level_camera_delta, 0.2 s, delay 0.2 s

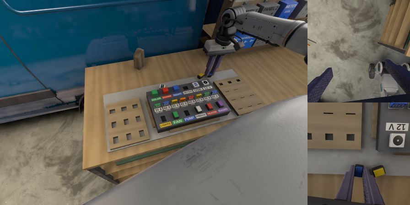R 285 473 540, 0 100 0, -99 0 -15, 19. L -484 230 -14, 0 100 0, 77 0 64, 128. Base. Head -28 53. Camera 506, 0 80 59, 100 0 0

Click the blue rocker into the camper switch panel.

R496473493500500500481 B500500500 E500500
